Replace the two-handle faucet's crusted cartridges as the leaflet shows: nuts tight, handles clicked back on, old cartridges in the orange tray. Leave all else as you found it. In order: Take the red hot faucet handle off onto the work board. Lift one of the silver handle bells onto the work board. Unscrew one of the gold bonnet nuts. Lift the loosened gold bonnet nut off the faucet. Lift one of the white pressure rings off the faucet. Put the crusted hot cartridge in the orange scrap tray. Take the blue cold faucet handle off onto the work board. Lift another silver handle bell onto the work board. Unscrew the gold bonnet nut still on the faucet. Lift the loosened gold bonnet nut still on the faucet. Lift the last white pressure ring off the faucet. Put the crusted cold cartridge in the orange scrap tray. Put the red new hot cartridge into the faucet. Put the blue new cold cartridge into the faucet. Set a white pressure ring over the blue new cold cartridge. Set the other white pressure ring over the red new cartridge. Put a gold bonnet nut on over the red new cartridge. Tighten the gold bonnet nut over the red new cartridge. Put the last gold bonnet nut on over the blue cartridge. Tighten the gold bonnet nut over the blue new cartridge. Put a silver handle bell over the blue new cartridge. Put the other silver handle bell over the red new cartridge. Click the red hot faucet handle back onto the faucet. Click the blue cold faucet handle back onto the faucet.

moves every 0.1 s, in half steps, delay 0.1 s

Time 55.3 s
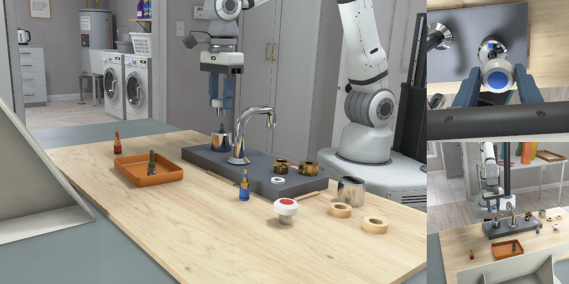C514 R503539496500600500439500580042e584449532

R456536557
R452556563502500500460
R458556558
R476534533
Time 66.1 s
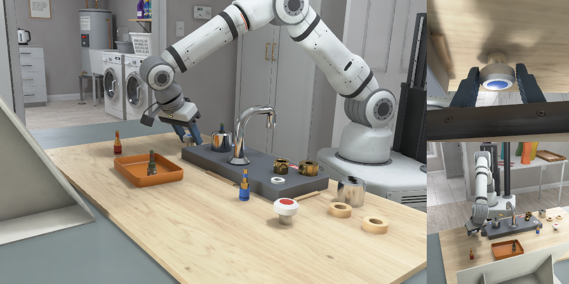C514 R486569523535584542423500564049e544477523

hold
R500496500
R492478490
R484460480
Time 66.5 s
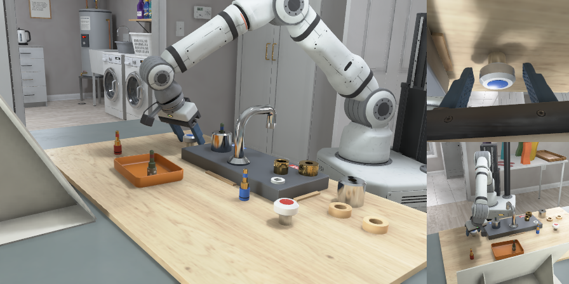C514 R486569523535584542423500564062e544477523

R481452475
R483454477
R489472487
hold
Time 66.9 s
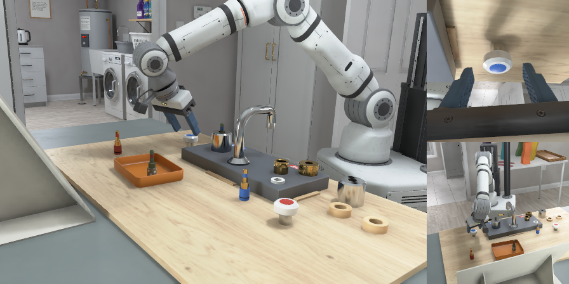C514 R482560518535584542423500564062e544477521

R500500500
hold
R500496498500500502506
R505476495495504505500
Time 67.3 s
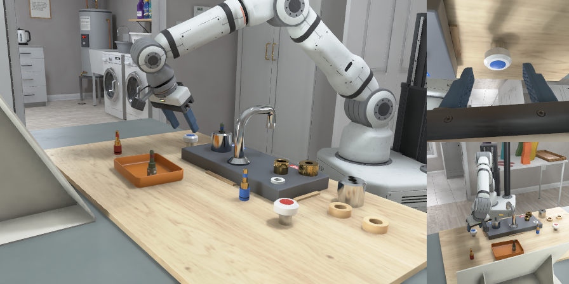C514 R481558517535584542423500564062e544478521

R513452487489510510500
R532442471482512514500
R548448452479510520500
R561458441476510525500
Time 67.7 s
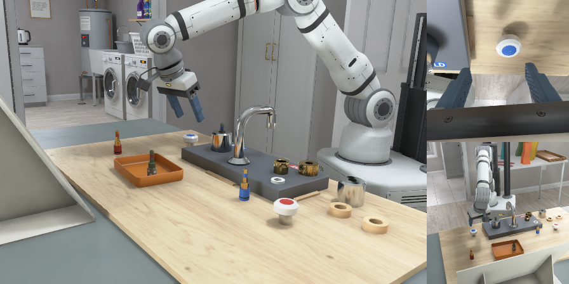C514 R485551514531589534427500568068e550470523

R567470436474512525500
R566490438474512525500
R559512442476512525500
R546540455480512522500
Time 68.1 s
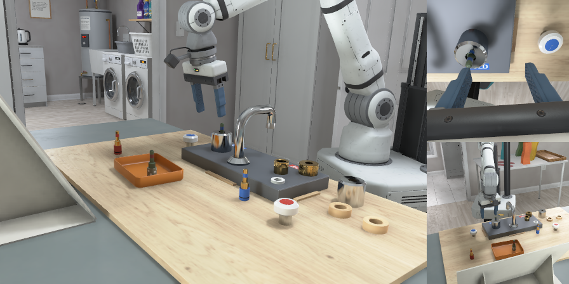C514 R500545499513598513433500574068e570456527

R528560470486510517500
R512564482489510514500
R504552493489510510500
R500528500494506507500
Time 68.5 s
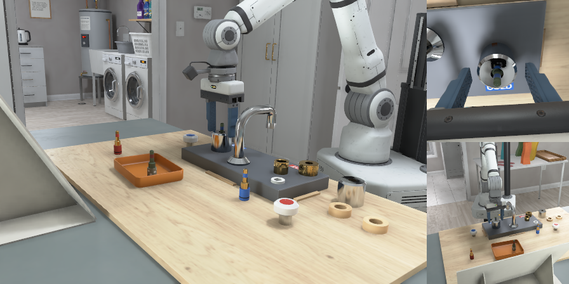C514 R505557493502600502439499579068e577452528

hold
hold
R500498500500500500460
R500500500500500500460
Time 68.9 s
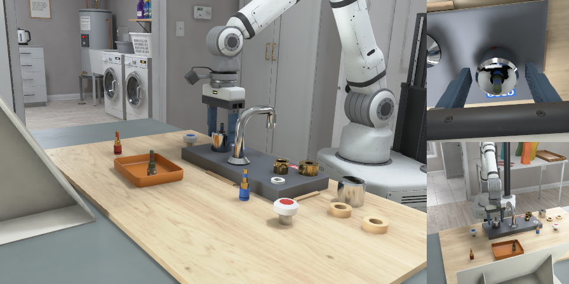C514 R505559493499600500440500580068e577452528

R500500500500500500460
R500500500500500500460
R500500500500500500460
R500500500500500500490
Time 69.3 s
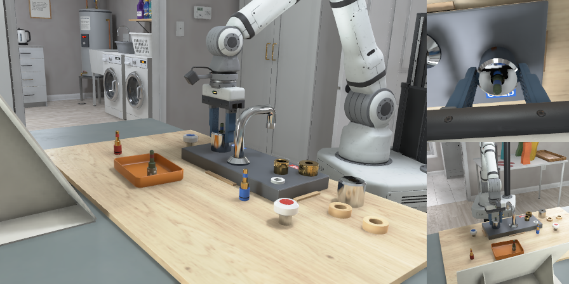C514 R505559493499600500440499580051e577452528

R500500500500500498490
R500500500500500498490
hold
hold
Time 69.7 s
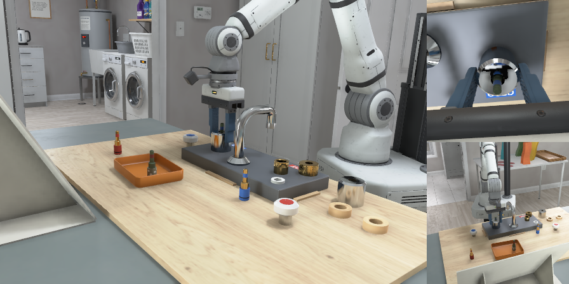C514 R505559493500600500440500580050e577453528

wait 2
R500476500
R500450500
R500434500
R500432500
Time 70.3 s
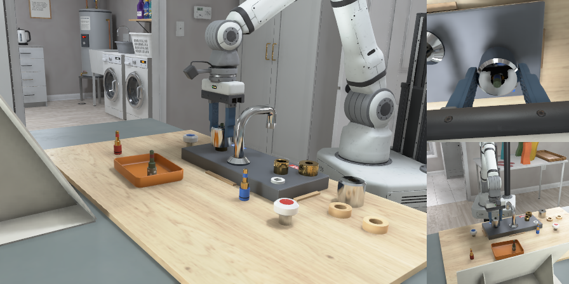C514 R505554493500600500440500580050e579452529

R498434501
R493438503
R477458511
R456482522
